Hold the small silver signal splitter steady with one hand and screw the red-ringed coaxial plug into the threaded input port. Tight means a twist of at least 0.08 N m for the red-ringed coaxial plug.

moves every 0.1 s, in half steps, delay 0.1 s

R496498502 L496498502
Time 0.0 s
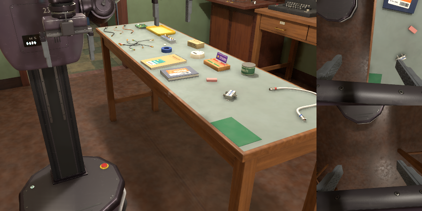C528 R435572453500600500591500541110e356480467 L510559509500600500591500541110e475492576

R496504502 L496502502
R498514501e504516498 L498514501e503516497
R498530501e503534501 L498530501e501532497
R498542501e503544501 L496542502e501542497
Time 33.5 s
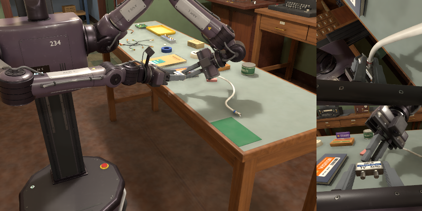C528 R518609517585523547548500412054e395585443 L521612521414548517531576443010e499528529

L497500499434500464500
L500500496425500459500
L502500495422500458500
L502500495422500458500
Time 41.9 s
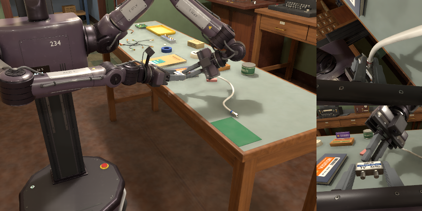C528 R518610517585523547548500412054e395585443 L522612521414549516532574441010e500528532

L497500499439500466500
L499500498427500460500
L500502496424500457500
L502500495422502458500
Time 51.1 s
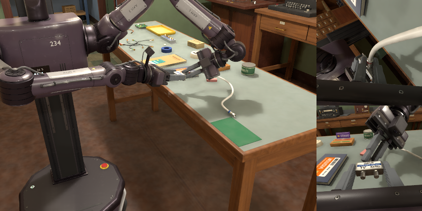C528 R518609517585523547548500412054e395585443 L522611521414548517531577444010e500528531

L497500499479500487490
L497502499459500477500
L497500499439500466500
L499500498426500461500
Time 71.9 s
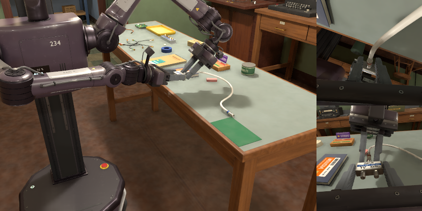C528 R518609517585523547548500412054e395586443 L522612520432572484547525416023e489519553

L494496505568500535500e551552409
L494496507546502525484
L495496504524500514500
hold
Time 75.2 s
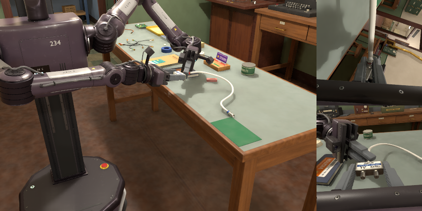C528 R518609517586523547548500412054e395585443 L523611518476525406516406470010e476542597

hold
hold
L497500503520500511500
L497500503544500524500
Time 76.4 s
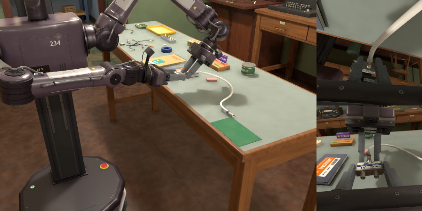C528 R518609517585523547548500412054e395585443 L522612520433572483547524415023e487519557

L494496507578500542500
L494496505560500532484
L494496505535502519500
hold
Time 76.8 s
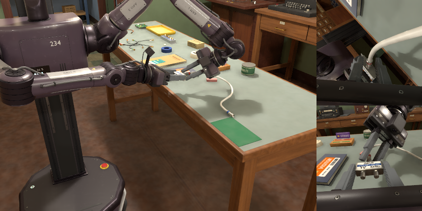C528 R518609517585523547548500412054e395585443 L522612521415549516532575443023e499527533

hold
hold
L498498501500500500500
L498498501499500498500
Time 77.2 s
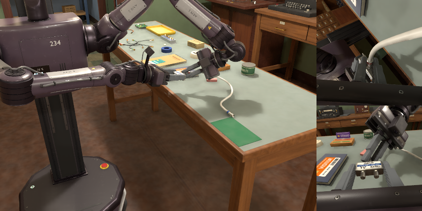C528 R518609517585523547548500412054e395585443 L521611521414548518531577444010e499528530

L498500501483500490500
L497500499463500481500
L497500499445500470490
L499500498430500461500
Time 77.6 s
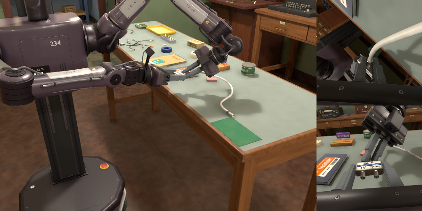C528 R518609517585523547548500412054e395585443 L522612521419558508538562431010e497525536

L501500497422500458500
L502500495422500458500
L502500495422500458500e457502605
L502498495422500458500
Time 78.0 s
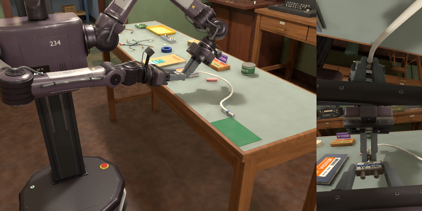C528 R518609517585523547548500413054e395585443 L522612520442574468548500412010e486518559

L502496495422500458500
L500496496421500456500
L501496497421500456500
L501494497422500458500e498578580
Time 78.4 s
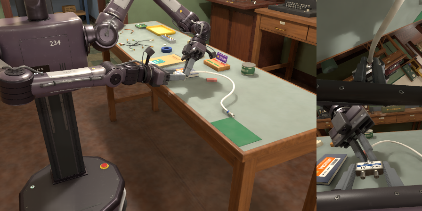C528 R518609517585523547548500413054e395585443 L523612519465557426537436433010e477524581

L501494497436500465500
L499496498451500474500
L497498499470500483500
L497498499
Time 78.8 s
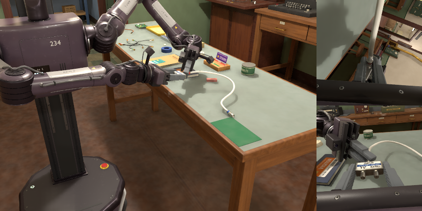C528 R518609517585523547548500412054e395585443 L523611518475527407518407469010e476540595

hold
hold
hold
hold
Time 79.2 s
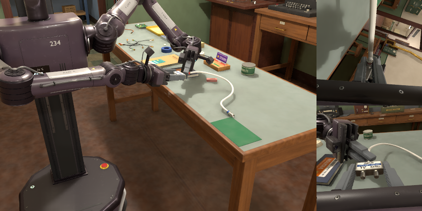C528 R518609517586522547548500412054e395586443 L523611518475525406516406470010e477542597

hold
R496498502 L498498501501500502514
L498498501501500502513
hold
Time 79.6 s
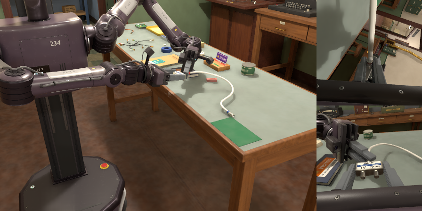C528 R518609517585523547548500412054e395586443 L523611518475525406517406471010e477542597

hold
hold
hold
hold
hold
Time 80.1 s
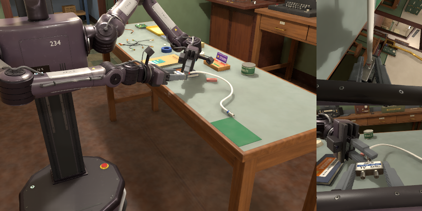C528 R518609518585523547548500412054e395585443 L523611518475525406517406470023e477542597

hold
L496500502517500508500
L497502503539500520500
L497504503563500533500
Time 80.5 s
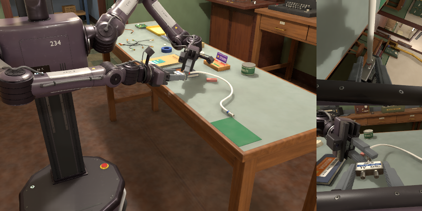C528 R518609517585523547548500412054e395585443 L523611518474532409521410462023e476540595

L495504504580500543500
L494502505590500550500
L494502507595500550500
L494500507595502550500
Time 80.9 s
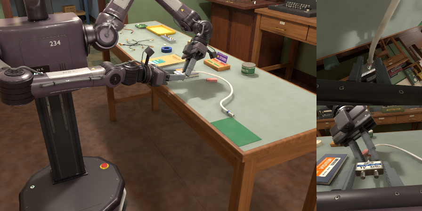C528 R517609517585523547548500412054e395586443 L523612519456568441545460420023e478523579

L494498507593502551500
L494498507593500551500
L492496508592500549500
L492496506582500542500
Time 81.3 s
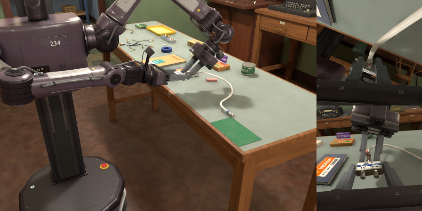C528 R518609517585523547548500412054e395585443 L522612520427568493545539419023e490520551

L494496505566500534477e547552409
L495496504540500521500
L495498504516500511500
hold
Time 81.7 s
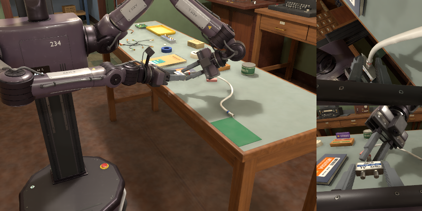C528 R518609517585523547548500412054e395585443 L522612521414548517532577444023e499528531

hold
L498498501
hold
L498500501488500492500
L500500500468500482500
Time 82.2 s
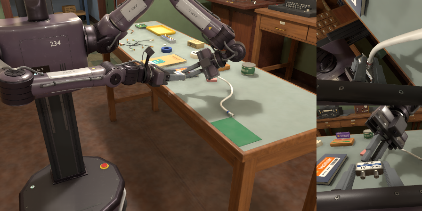C528 R518609517585523547548500412054e395585443 L521612521414547517531577444010e500529531

L500500500448500471500
L499500498430502461500
L500500496422500458500
L500500496422500458500
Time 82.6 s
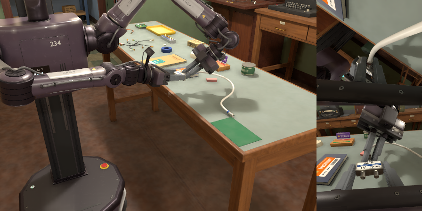C528 R518609517585522547548500413054e395586443 L522612521426567496543544421010e493521545

L502500495422500458500
L502498495421500456500
L502496495421500456500e464524595
L500496496422500458500
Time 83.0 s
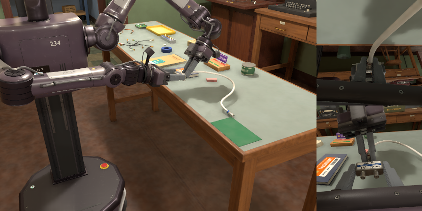C528 R518609517585523547549500413054e395586443 L522612519449572453547478415010e481520570

L501496497422500458500
L501494497422500458500
L501494497433500462500
L499496498447500469500
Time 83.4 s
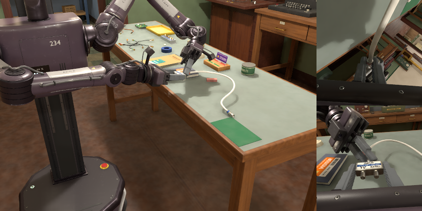C528 R518609517585523547548500413054e395585443 L523611518470545416530421446010e475532590

L497496499465500481500
hold
L498498501
hold
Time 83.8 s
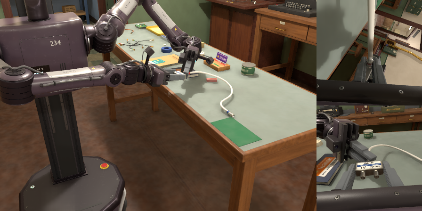C528 R518609517585523547548499412054e395585443 L523611518475526407517406470010e476542597

hold
L498498501499500498514
L498498501499500498513
hold
hold
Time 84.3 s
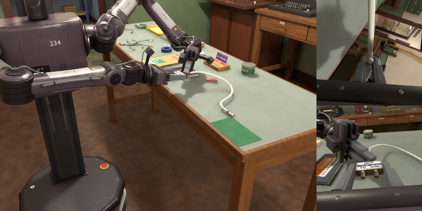C528 R518609517585523547548499412054e395585443 L523611518475526407517406469010e476542597

hold
hold
L496498502503500501500
L496500502518500512500
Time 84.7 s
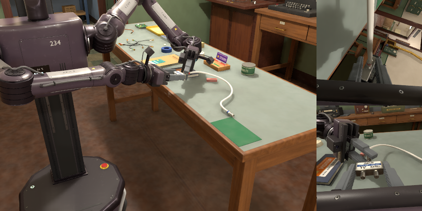C528 R518609517585523547548500412054e395585443 L523611518475526407516406470023e476542597

L496500502538500522500
L496502502558500531500
L495502504571500536500
L494502505577500540500
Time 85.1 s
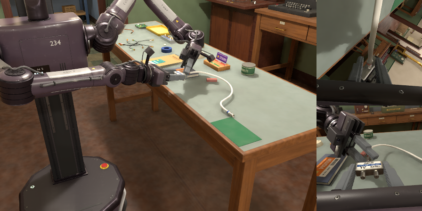C528 R518609517585523547548500412054e395585443 L523611518471541413527417452023e476532590

L494502505574500539500
L495500504560500532500
L497498503546500523477
L497498503525500513500
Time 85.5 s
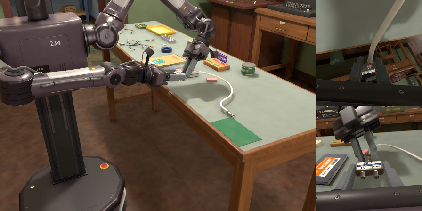C528 R518609517585523547548500412054e395585443 L522612519452571448547471417023e480520572

hold
hold
hold
hold
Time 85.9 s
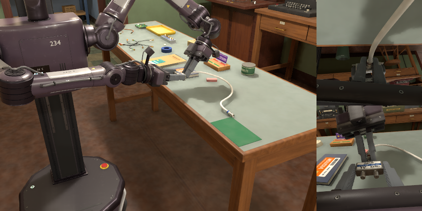C528 R518609517585523547548500412054e395585443 L522612519448573457548483414010e481519568

L498498501497500499500
L498498501486500493500
L499498498471500484500e493512529
L499496498459500477500
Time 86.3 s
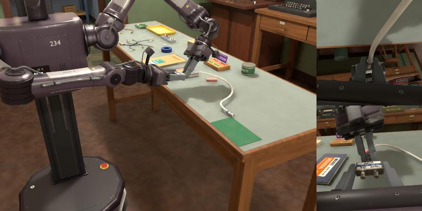C528 R518609517585523547548499412054e395585443 L522612519450572452547476415011e481519570

L499496498451500474500
L499496498457500478500
L499496498468500483500
L499498498483500490500
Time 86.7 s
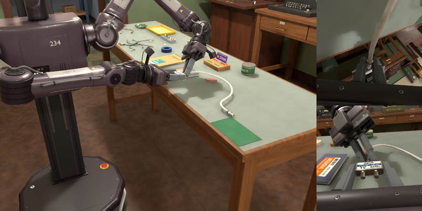C528 R518609517585523547548499412054e395585443 L523612519462561431540443428011e477524580

R496498502503500501500
R496498502
L498498501499500498500
hold
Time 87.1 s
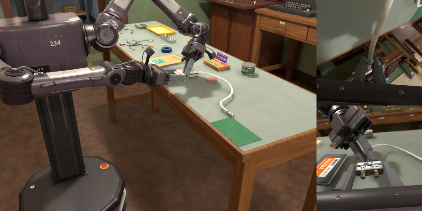C528 R518609517585523547548501412054e395586443 L523612518463559428538439431011e476525582

hold
L498498501500500500520
hold
hold
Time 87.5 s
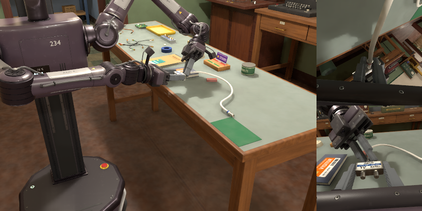C528 R518609517585523547548501412054e395586443 L523612519464559428538439431012e476525582

hold
R497498499499500498500
hold
L497496503
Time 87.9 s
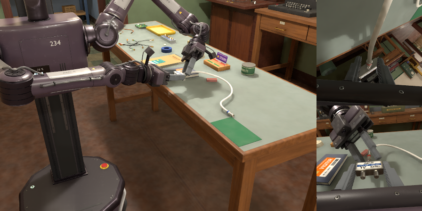C528 R518609517585522547548500412054e395586443 L523612519464559428538439431031e476525582

L505486515
L514470531500500500507
L521446541
R498500501 L525428546500500500515
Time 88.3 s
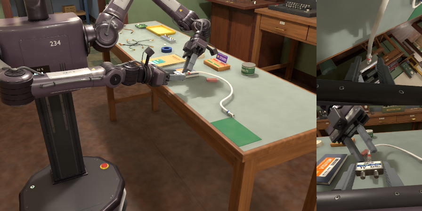C528 R518609517585522547548500412054e395586443 L525609522464559428538439431031e475526584

R498516501 L526418543
R496536502 L524420535500500500504
R496550502 L518436525
R498552501 L512456517
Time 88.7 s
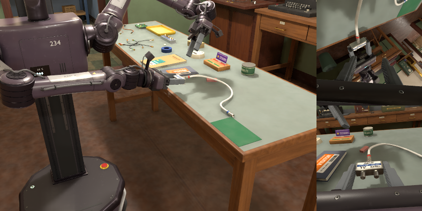C528 R518615517585522547548500412054e395588443 L531591532464559428539439431050e469529591

R498542501 L506476508
R498528501
R496520502 L496498500
R496516500
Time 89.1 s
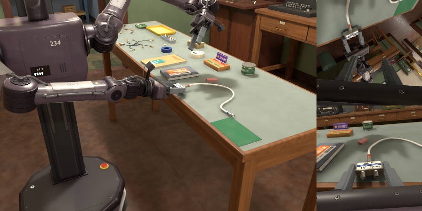C528 R518623517585522547548500413054e395593445 L533587533464559428539439431050e468531593

R497508499
R498502501
hold
hold
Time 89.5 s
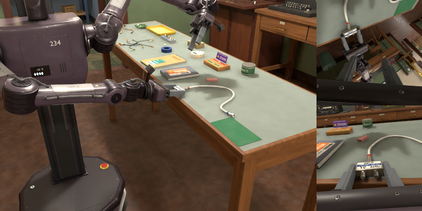C528 R518626517585522547548500413054e395594445 L532587533464559428539439431050e468531593

R498498501500500500530
hold
hold
hold
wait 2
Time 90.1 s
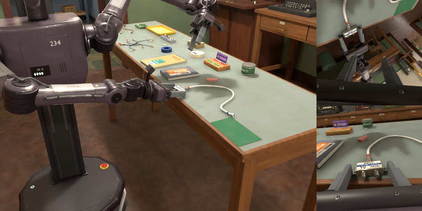C528 R518626517585522547548500412078e395594445 L532587533464559428539439431050e468531593

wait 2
R496496500
R484490494
R469482485
R452472476
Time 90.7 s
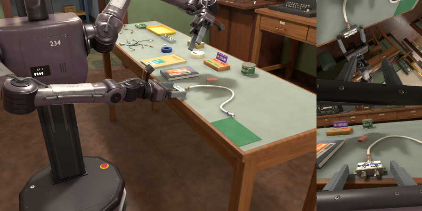C528 R516625517585522547548500412084e394593444 L532587533464559428539439431050e468531593

R441466471
R440464470
R443466471
R455472478
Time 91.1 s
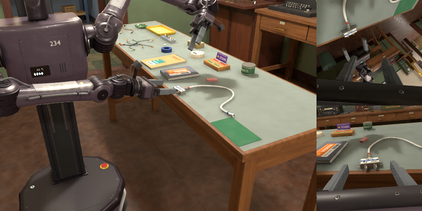C528 R505618511585522547548500412084e385589434 L532587533464559428539439431050e468531593

R467482486e477480482
R484490494e490486491
hold
hold
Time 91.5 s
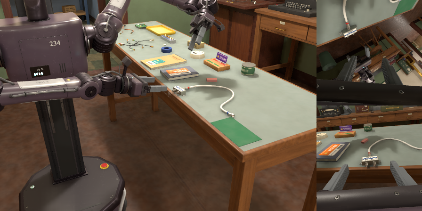C528 R498614507585522547548500412084e378586429 L532587533464559428539439431050e468531593

hold
hold
hold
hold
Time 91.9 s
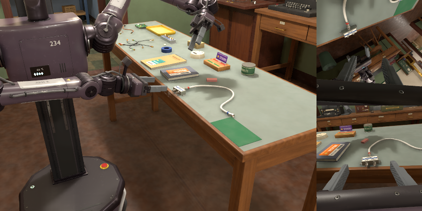C528 R498614507585522547548500412084e378586429 L532587533464559428539439431050e468531593

hold
hold
hold
hold
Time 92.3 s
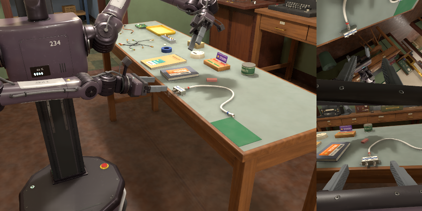C528 R498614507585522547548500412084e378586429 L532587533464559428539439431050e468531593

done
